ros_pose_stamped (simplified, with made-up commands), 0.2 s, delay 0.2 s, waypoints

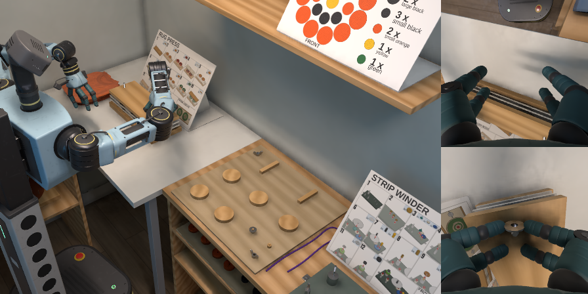R 551 -40 83, 0 0 -100, -93 36 0, 19, tips 19 -18 109, 19 18 109, -19 16 108, -19 -16 108. L 340 164 161, 3 -31 -95, 1 95 -31, 77, tips 19 47 131, 19 -47 131, -19 -47 131, -19 48 131. Base. Camera -531 -1308 1257, 59 51 -63, 66 -75 1
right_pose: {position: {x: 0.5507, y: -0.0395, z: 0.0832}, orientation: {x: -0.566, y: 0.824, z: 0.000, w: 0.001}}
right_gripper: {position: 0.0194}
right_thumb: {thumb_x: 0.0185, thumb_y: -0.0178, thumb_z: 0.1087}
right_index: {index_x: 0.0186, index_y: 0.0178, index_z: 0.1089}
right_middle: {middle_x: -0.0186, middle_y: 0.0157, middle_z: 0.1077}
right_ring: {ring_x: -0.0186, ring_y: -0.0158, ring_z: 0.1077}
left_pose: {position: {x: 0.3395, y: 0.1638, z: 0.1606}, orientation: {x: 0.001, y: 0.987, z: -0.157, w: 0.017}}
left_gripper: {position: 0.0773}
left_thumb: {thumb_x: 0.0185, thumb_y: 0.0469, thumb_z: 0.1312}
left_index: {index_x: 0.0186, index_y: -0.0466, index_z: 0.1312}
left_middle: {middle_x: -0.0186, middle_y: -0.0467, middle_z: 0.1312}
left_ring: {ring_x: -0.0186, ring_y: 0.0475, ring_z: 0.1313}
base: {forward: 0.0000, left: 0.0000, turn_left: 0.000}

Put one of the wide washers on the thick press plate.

right_pose: {position: {x: 0.5501, y: -0.0402, z: 0.0946}, orientation: {x: -0.563, y: 0.827, z: -0.001, w: -0.003}}
right_gripper: {position: 0.0048}
right_thumb: {thumb_x: 0.0185, thumb_y: -0.0160, thumb_z: 0.1076}
right_index: {index_x: 0.0186, index_y: 0.0141, index_z: 0.1070}
right_middle: {middle_x: -0.0186, middle_y: 0.0148, middle_z: 0.1069}
right_ring: {ring_x: -0.0186, ring_y: -0.0148, ring_z: 0.1069}
left_pose: {position: {x: 0.3396, y: 0.1637, z: 0.1606}, orientation: {x: 0.003, y: 0.987, z: -0.159, w: 0.016}}
left_gripper: {position: 0.0776}
left_thumb: {thumb_x: 0.0185, thumb_y: 0.0471, thumb_z: 0.1312}
left_index: {index_x: 0.0186, index_y: -0.0469, index_z: 0.1312}
left_middle: {middle_x: -0.0186, middle_y: -0.0471, middle_z: 0.1312}
left_ring: {ring_x: -0.0186, ring_y: 0.0474, ring_z: 0.1313}
base: {forward: 0.0006, left: 0.0007, turn_left: -0.001}
